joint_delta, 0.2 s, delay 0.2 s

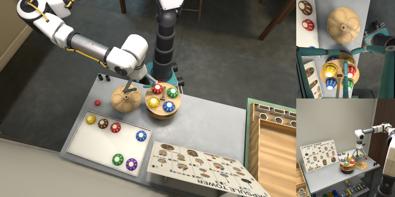R joints 71 72 -83 121 -101 83 107, 370 -270 139, -1 0 -100, -53 85 1, 37, tips 0 -25 168, 21 12 168, -22 13 168. Torso joints 419. Base. Camera 764 -328 879, -40 10 -91, 27 96 -1

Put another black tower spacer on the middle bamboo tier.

R426657477503481387467501t500500500i500500500m500500500 B500500500
